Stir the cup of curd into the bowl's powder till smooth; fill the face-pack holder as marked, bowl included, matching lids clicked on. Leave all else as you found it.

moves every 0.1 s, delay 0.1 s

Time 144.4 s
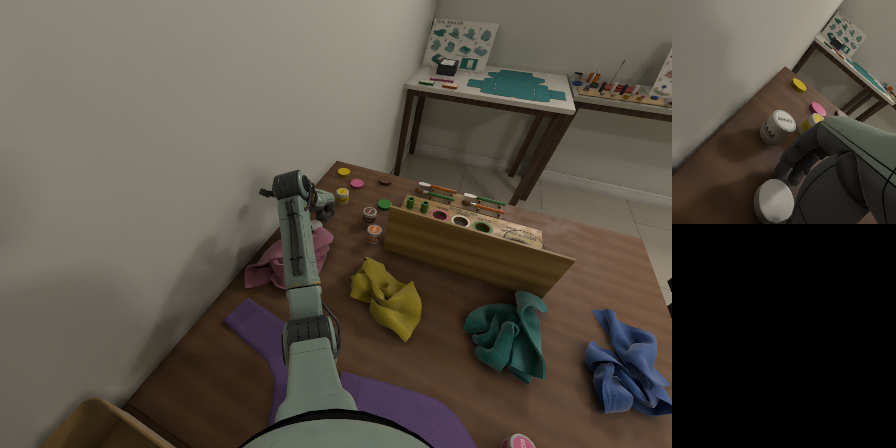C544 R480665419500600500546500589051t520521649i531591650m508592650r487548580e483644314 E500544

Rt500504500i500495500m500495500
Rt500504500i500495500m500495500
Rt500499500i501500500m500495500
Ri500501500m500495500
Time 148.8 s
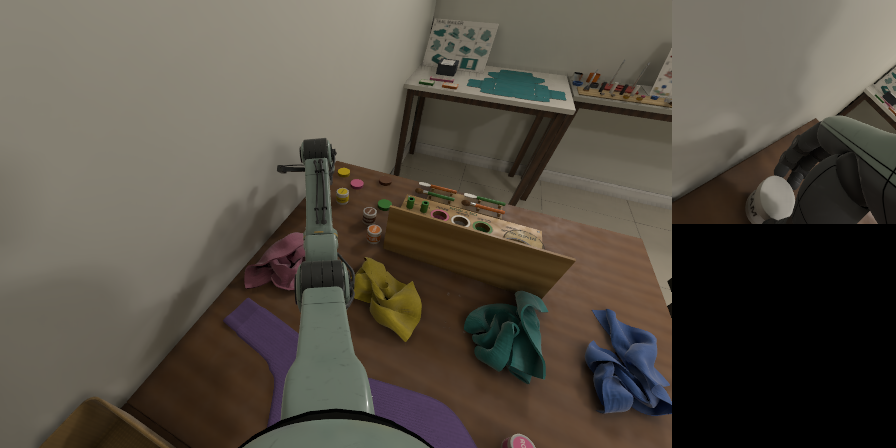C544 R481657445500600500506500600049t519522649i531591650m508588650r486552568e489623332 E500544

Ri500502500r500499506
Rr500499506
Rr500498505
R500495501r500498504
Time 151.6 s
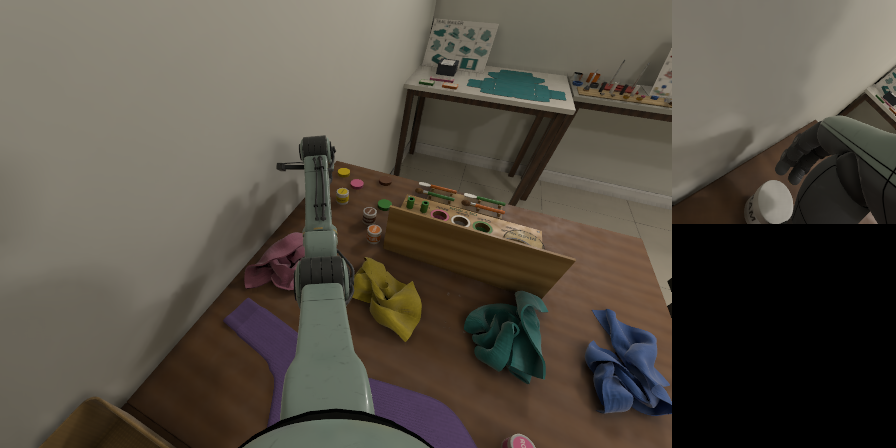C544 R480657446500600500506500600058t519518649i531595650m508594650r487548579e489621333 E500544

hold
hold
hold
Rt500504500i500496500m500497500
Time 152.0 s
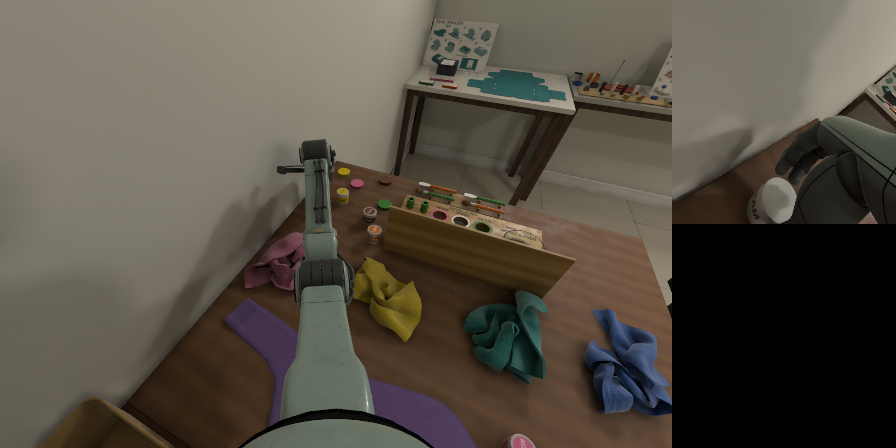C544 R480658446500600500506500600058t519518649i531595650m508594650r487548579e489622332 E500544

Rt500505500i500495500m500495500
Rt500505500i500494500m500495500
Rt500504500i500494500m500495500
Rt500504500i500494500m500495500
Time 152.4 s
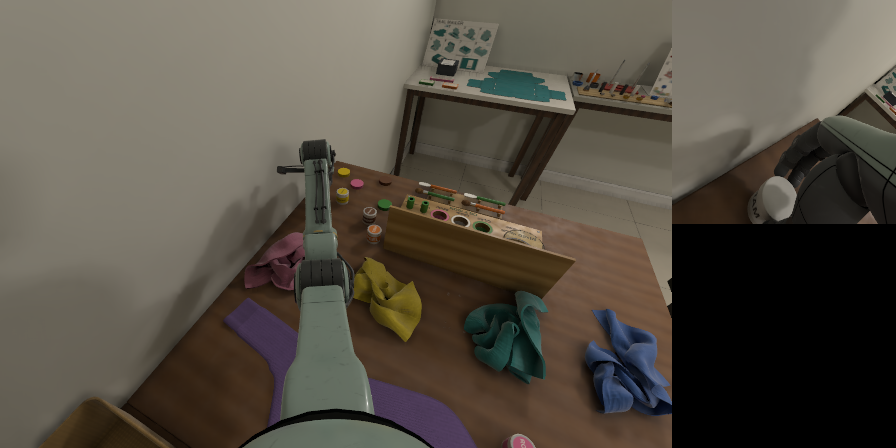C544 R480658446500600500506500600048t519522649i531589650m508589650r487548579e489622332 E500544

Rt500504500i500494500m500495500
Rt500499500i500499500m500495500
Rm500495500
Rt500503499i500497499m501500500
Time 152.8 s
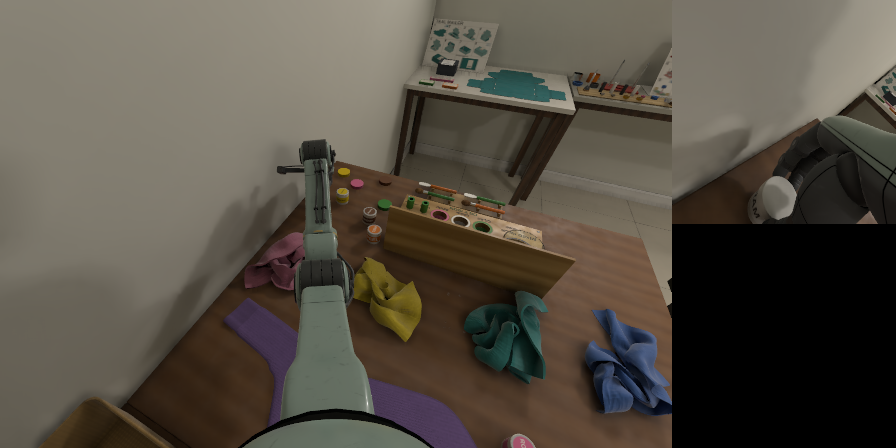C544 R480658446500600500506500600043t519522649i531586651m508584650r487548579e489622332 E500544

Rt501514498i499492499m500497499r500500499
Rt502524495i499488497m500493497r500500496
Rt503529493i498485496m499488495
R500498500i498484496r500500496
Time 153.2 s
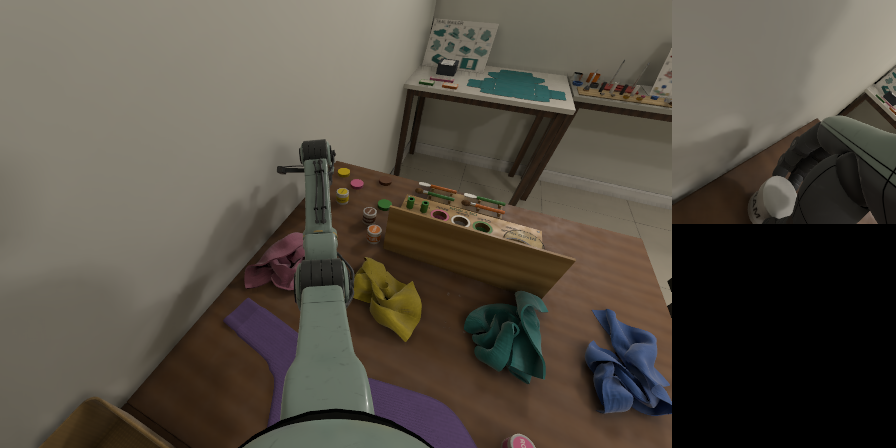C544 R480658446500600500506500600040t519525648i531584650m508583650r487548577e489622332 E500544

R500494500m499488496r500500497
R500489500r500500497
R500484500r500501497
R500483500
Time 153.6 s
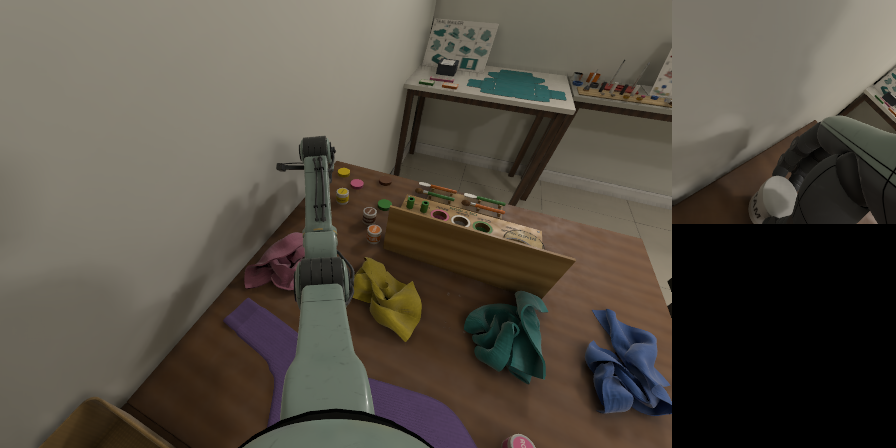C544 R480655445500600500506500600039t519525648i531584650m507582649r487548573e489622332 E500544

R500486500r500501497
R500491499
R500496500r500501497
hold
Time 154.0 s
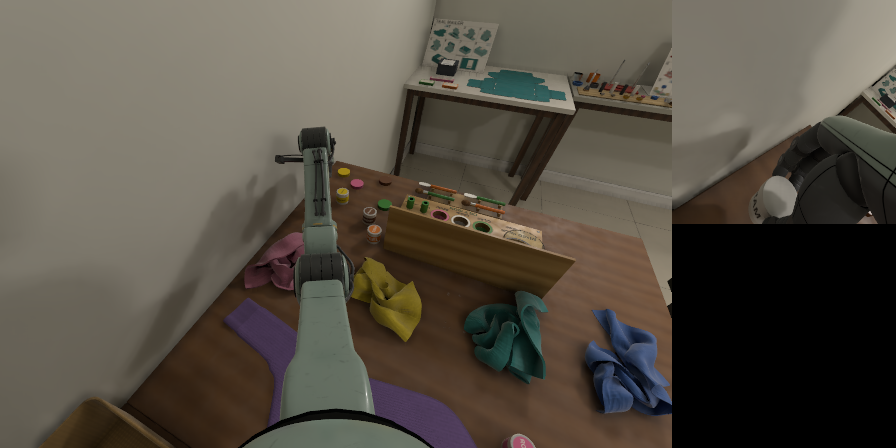C544 R480650446500600500506500600039t519525648i531584650m507582649r487550570e489620334 E500544

hold
Rr500501499
R502496499500501500500
R505490498
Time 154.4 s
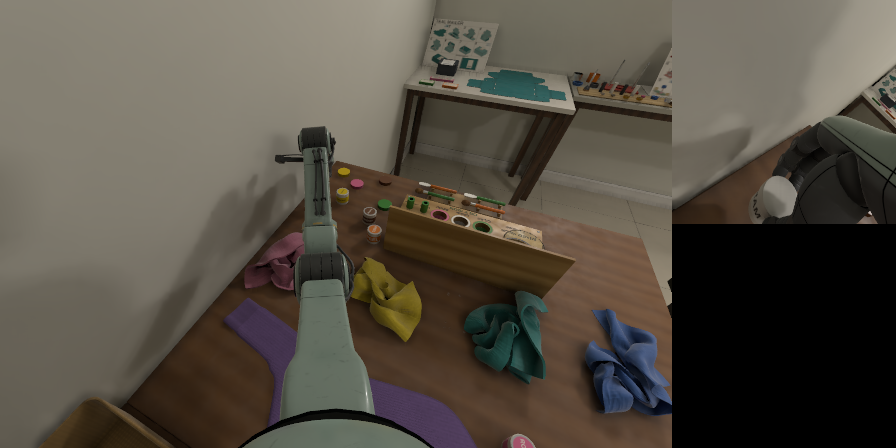C544 R480650446500600500506500600039t519525648i531584650m507582649r487551568e489619334 E500544

R514486496500504500500
R526487493500508500500
R537490490500512500500
R545491488499514500500
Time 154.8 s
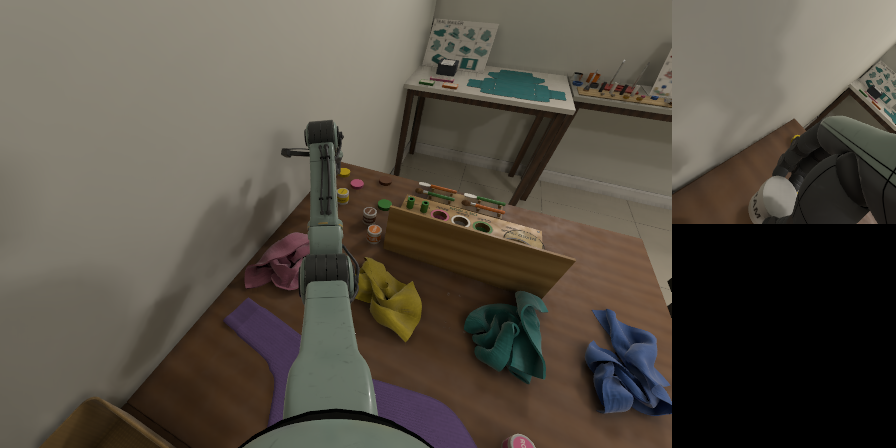C544 R489644443500600500515500599039t519525648i531584650m507582649r487551567e491620333 E500544

R550491486499515500500
R551492486500516500500
R551494486500516499500
R552495486499516499500
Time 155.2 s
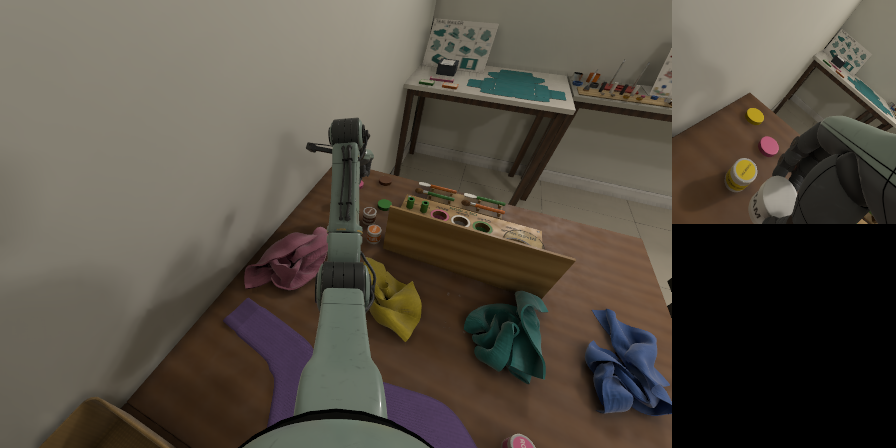C544 R511641437499600501538500592039t519525648i531584650m507582649r487551567e499623331 E500544

R552496486499516500500
R551497486500516500500
R551499486500516499500
R551499486499516499500
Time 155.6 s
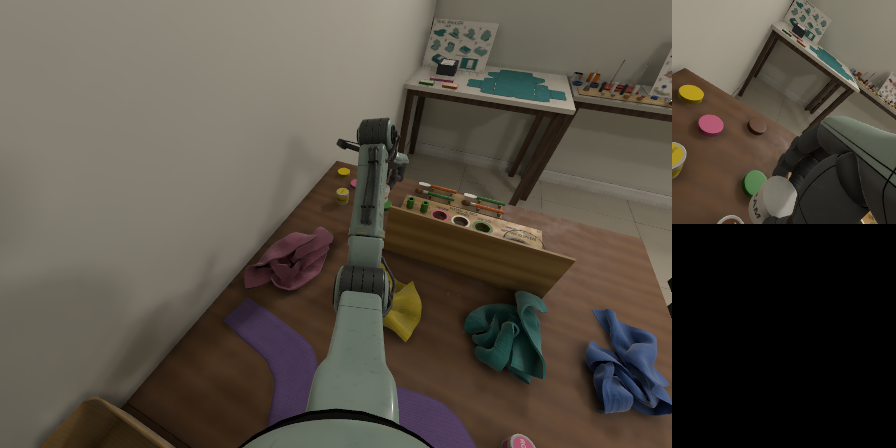C544 R534639431499600501560500580039t519525648i531584650m507582649r487551567e507625330 E500544

R551500485499516500500
R552500486500516500500
R552501486500516499500
R551501486500516499500
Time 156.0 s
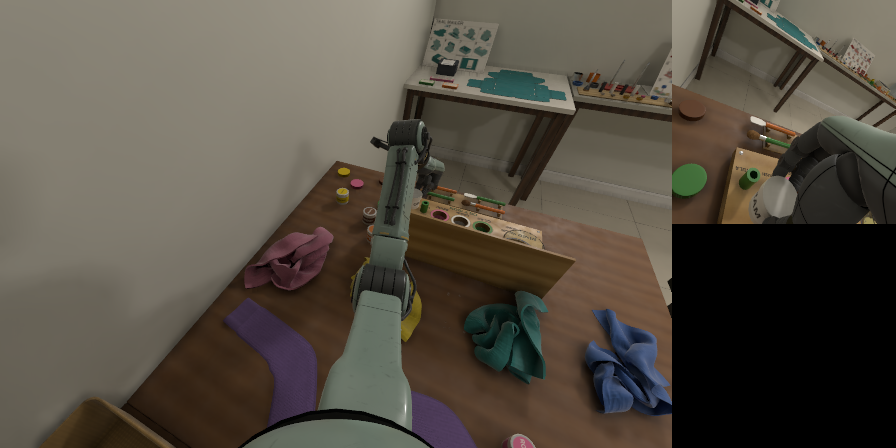C544 R558639424499600500578501563039t519525648i531584650m507582649r487551567e517624329 E500544

R551502486500516499500
R551502486500516499500
R550502486500516499500
R547502487500515500500
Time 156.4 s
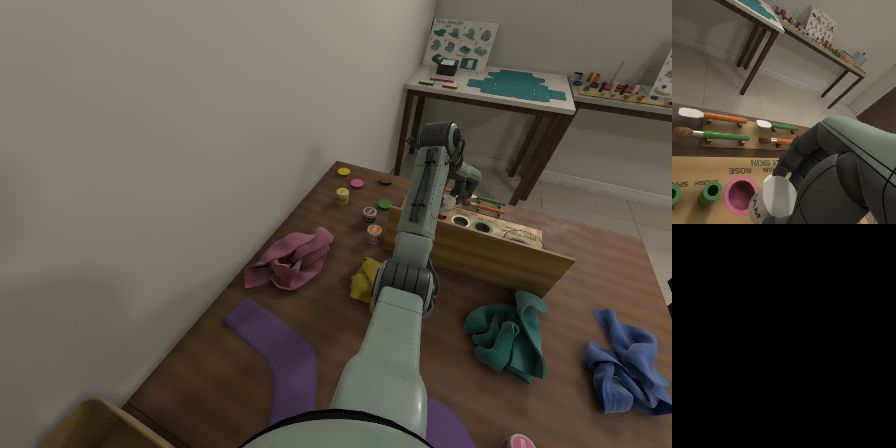C544 R581640418500600500591500541039t519525648i531584650m507582649r487551567e526620328 E500544

R538502489500512500500
R527501492500508499500
R515501496500505499500
hold
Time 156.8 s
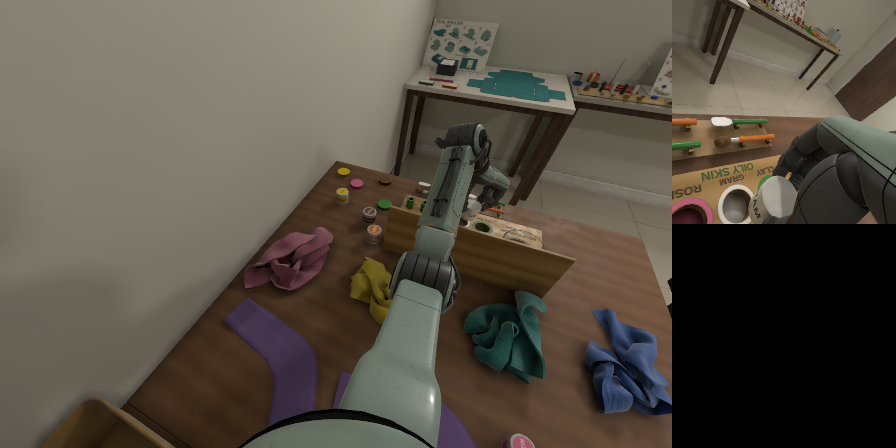C544 R596641413499600500597500526039t519525648i531584650m507582649r487551567e533614328 E500544

hold
hold
hold
R498506506
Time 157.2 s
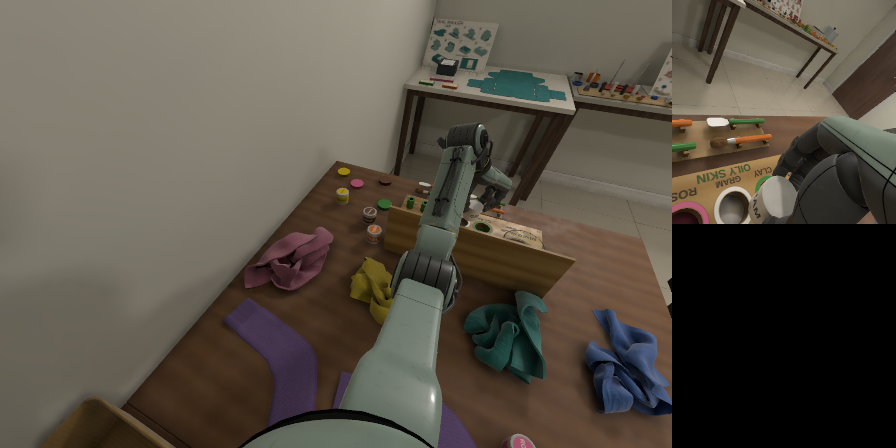C544 R596642413500600500597500525039t519525648i531584650m507582649r487551567e534614328 E500544

R497513512501500500500
R496518513502500500500
R496520511502500500500i497483496m501489497
R497519506
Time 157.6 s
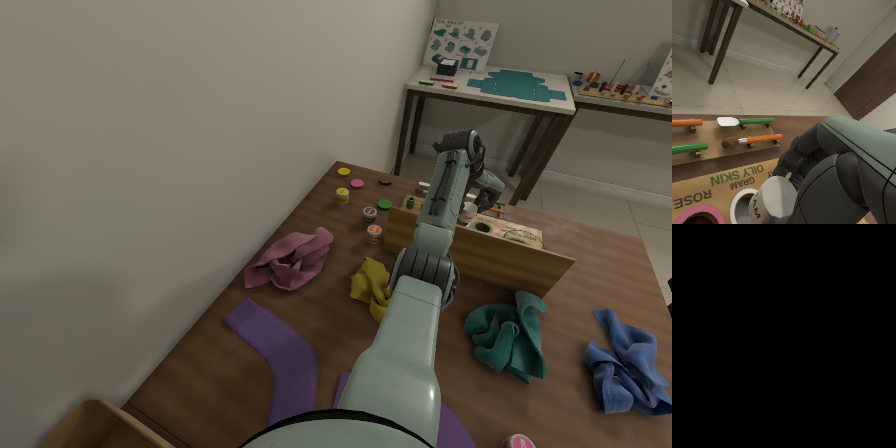C544 R595648418500600502597500525039t519525648i531584650m507582649r487551567e533613329 E500544

R499516502
R500514500
R500512500
R500507500
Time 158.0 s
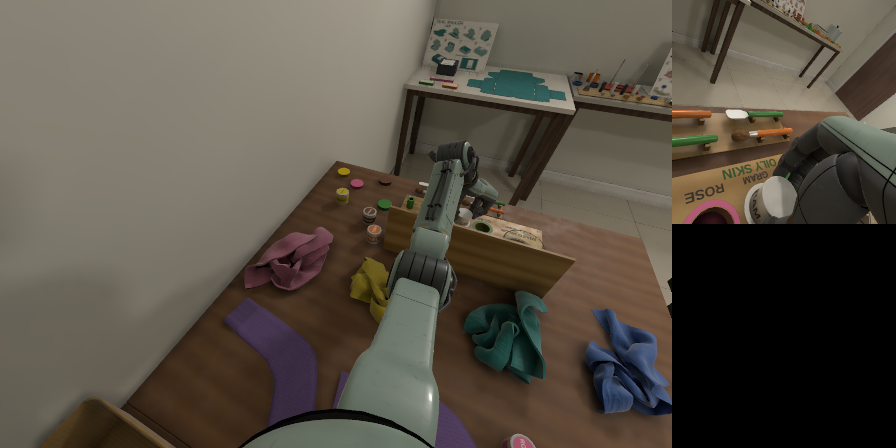C544 R595655419500600502597500525039t519525649i531584650m509583650r487551567e532614329 E500544

hold
hold
Rt502521495i498488497m499492497
Rt501507499i499496499m500497499
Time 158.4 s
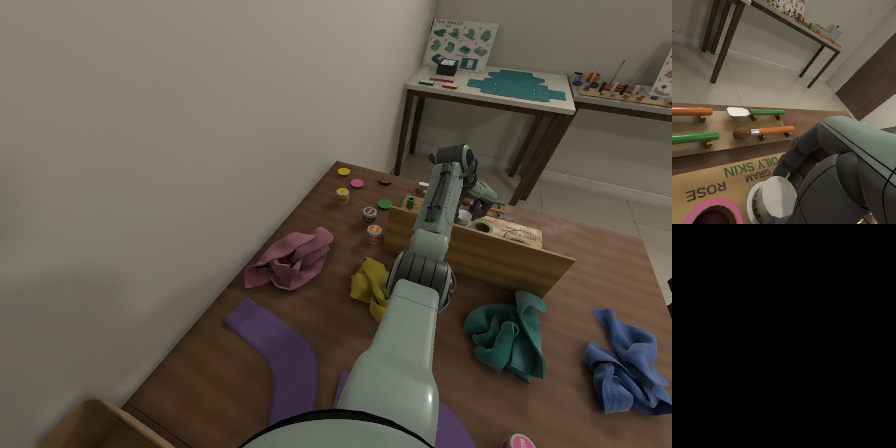C544 R595656419500600502597500525039t519525649i531584650m509583650r487551567e532615329 E500544

Rt500499500i500501500m501500500
Rm501501500
Ri500501500m500501500
Rt500500499i500501500m500501500
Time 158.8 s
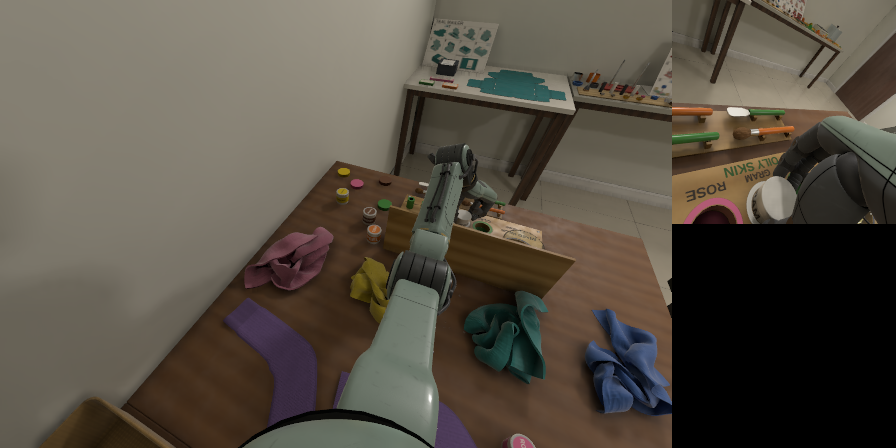C544 R595656419500600502597500525043t519523649i531586650m509584650r487551567e532615329 E500544

Rt500498500i500503500m500503500
Rt500494500i500508500m500509500r500499503
Rm499509500r500498507
R500500500t501497500m499506500r500498509
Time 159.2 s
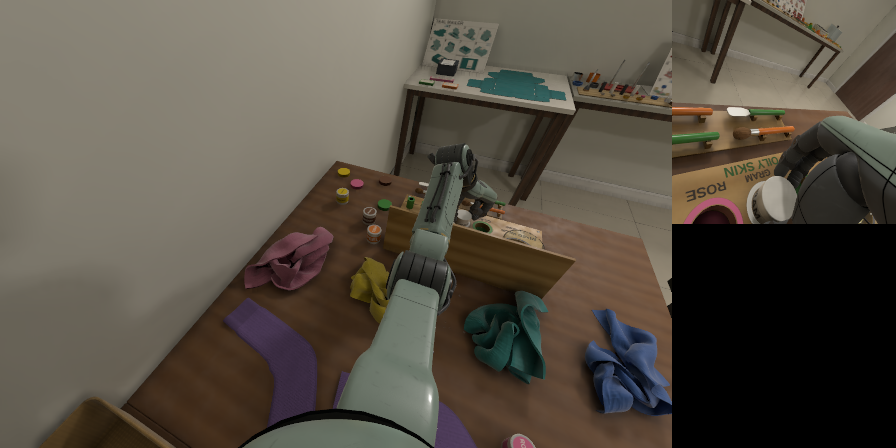C544 R595656419500600502597500525052t519519648i531591651m509590650r487551569e532615328 E500544

Rt501501500i500501499r500498508
Rr500499505
Ri500499500r500500503
hold
